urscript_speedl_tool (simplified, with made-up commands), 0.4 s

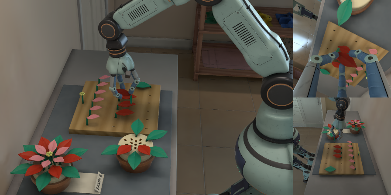R -59 806 1154, 15 99 -2, -98 15 16, 33, tips 0 -19 147, 24 15 147, -23 13 147. Base. Camera 976, 1 59 81, 100 -2 0

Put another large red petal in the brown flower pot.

speedl(in_tool([0.125, -0.047, -0.012, 0.00, -0.27, -1.61]), a=5)
rq_move(221)
set_thumb([0.000, 0.000, 0.000])
set_index([0.000, 0.000, 0.000])
set_middle([0.000, 0.000, 0.000])
set_base([0.000, 0.000, 0.000])
